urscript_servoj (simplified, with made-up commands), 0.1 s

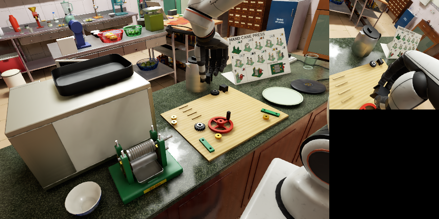R joints 18 2 113 -58 60 66, 533 -263 269, 0 -2 -100, 24 -97 2, 24, tips 21 42 176, 29 88 178, 5 88 178, -18 82 173, -39 85 155. Torso joints 507. Base. Camera 124 412 626, 58 -59 -56, -75 -66 -9
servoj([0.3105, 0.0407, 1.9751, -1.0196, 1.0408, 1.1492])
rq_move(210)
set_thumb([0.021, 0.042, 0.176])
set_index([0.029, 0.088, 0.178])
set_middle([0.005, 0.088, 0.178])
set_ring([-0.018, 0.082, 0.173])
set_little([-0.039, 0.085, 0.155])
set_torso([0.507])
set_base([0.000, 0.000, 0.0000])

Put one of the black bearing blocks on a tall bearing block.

servoj([0.1585, 0.0508, 1.9688, -1.0720, 1.2114, 1.2767])
rq_move(238)
set_thumb([0.021, 0.056, 0.173])
set_index([0.030, 0.081, 0.175])
set_middle([0.006, 0.083, 0.177])
